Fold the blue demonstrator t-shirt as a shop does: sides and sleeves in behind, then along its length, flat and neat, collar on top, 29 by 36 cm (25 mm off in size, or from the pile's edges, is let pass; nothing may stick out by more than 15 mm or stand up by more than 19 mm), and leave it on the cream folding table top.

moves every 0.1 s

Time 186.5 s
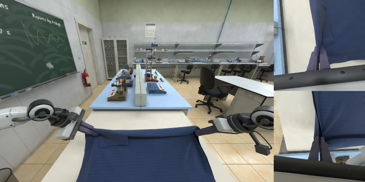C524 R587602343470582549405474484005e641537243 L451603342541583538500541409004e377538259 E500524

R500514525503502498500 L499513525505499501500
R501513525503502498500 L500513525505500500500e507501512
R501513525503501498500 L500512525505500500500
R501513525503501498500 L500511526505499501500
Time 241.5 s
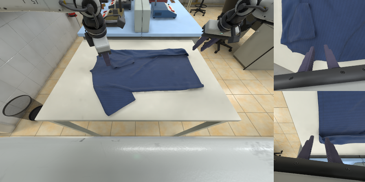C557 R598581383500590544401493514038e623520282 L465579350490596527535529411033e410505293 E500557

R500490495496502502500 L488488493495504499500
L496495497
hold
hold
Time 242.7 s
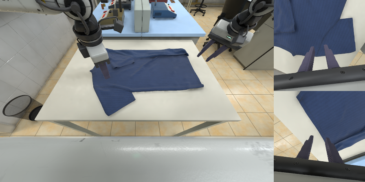C557 R598581360502594533420481557041e630518272 L469579326493599514548516414033e405503288 E500557

R499503475496516506500 L507505472496495498500
R498504475496515506500 L507505473496494499503
R498504475496515506500 L507505474496494499500
R499504475496516506500 L507505474497495498500
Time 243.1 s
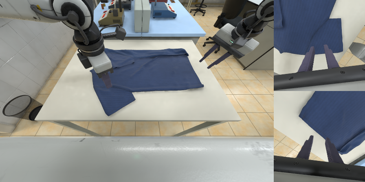C557 R597583349500596528438479575041e634519266 L473581314494599509556511418033e405503288 E500557

R498505477496516505500 L506507476498497499500
R498507480497516504500 L506509479e503499502
R498509481498515503500 L506511481e504498502
R498510481497515503500 L505512482e503501503
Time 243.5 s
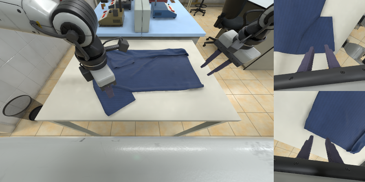C557 R596585341501597524456479587041e636521261 L475585305494600508557509419036e406502289 E500557

R498510481497515504500 L504513482e503502503
R497511481497515504500 L505514482e504502504
R498512481498516504500 L505514482e505502505
R498512482498516503500 L505514483e506502506
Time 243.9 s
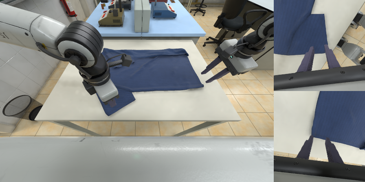C557 R595591332500598520483480597041e638523257 L477592297494600508557509418036e408503290 E500557

R497512483497515503500 L504514484e507503506
R497511484497514503500 L504514485e506503506
R498507490499509502500 L502509490
R500503497500503501500
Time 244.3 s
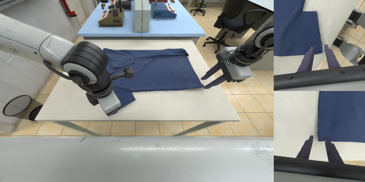C557 R594595326500598518500482598041e639525255 L478596291494600508557509419036e411505293 E500557

hold
R500500500
R500501500 L500501500
R500506502499500500500 L500506500
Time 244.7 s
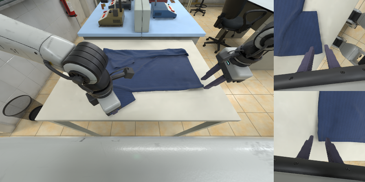C557 R594595326500598517500483598041e640525255 L479597291495600507557509419036e411505293 E500557

R499511504 L500511499
R499513505498500500500 L500513499
R499513505 L499512499
R499512504499500500500 L499511499
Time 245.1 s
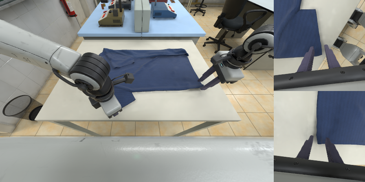C557 R594600328500599515500485599041e638525258 L478602291494600507557509419036e412508294 E500557

R500511503499500500500 L500510499
R500509502 L500508499
R500507501 L500506501
R500505500 L500505500
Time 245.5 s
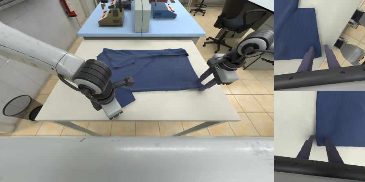C557 R594605329500599514500486599041e638526260 L478605291494600507557509418036e413510296 E500557

R500504500500500500493 L500504500500500499494
R500503501 L499502501
R500501501500500500486 L499500501500500500488
R500500502 L499500502
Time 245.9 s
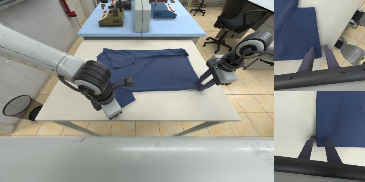C557 R594606329500599514500486599036e638526260 L478606291495600507557509418033e412511296 E500557

R500501503500500500484 L499500502500500500484
R499501503e499496502 L498500503
R500500502500500500493 L498500503500500500495
R500500503 L498500503
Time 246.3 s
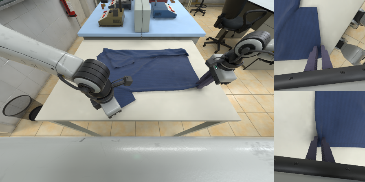C557 R594606331500599514500486599013e637525261 L477606292495600507557509418013e411511295 E500557

R500500503500500500495 L499500502500500500496
R500500503 L499500502
L498500502
R500501502500500500495 L498501502500500500495
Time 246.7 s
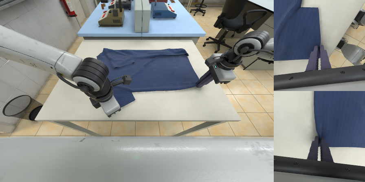C557 R594606332500599514500486599003e637525262 L477606293495600507557509419003e410511295 E500557

R500500502 L499501502
hold
hold
hold
R500498501499500500500 L500492501500502501500
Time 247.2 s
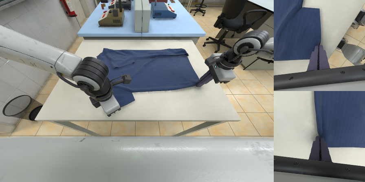C557 R594606332500599514500486599003e636525262 L476606294495600507557509418003e410511295 E500557

R500496501 L500484502499504502500
R500494501498500500500 L500480503499505502500
R500494501498500500500 L500478505499505502500e501485495
R500493502498500500500 L499478508499506503500
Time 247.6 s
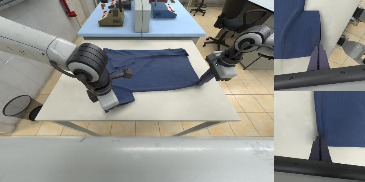C557 R594604332500599511500489599003e636524264 L476598295493600506551509415003e410506293 E500557

R500493502498500500500 L500478511500506503500
R500494503498500500500 L500478514500506503500
R500494503498500500500 L500478515499506503500
R500494503498500500500 L500479517499507503500
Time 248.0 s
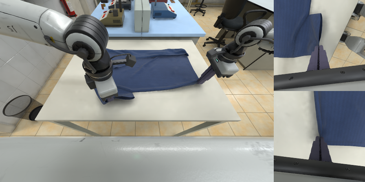C557 R594601334500600508500492600003e635523266 L476588301489599506543510410003e411502291 E500557

R500493504498500500500 L499480518499507503500
R499493505497500500500 L499480519499507503500
R500494505497500500500 L500480520500507503500
R500494506498500500500 L500480521500507503500
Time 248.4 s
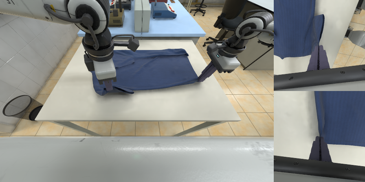C557 R594598336500600504500496600003e633521269 L476579309486599506532511406003e413499291 E500557

R500494506498500500500 L500479521499507503500
R500494506497500500500 L499479523499508503500
R500494506497500500500 L499480524500508503500
R500495507498500499500 L500481525500508503500e512493501
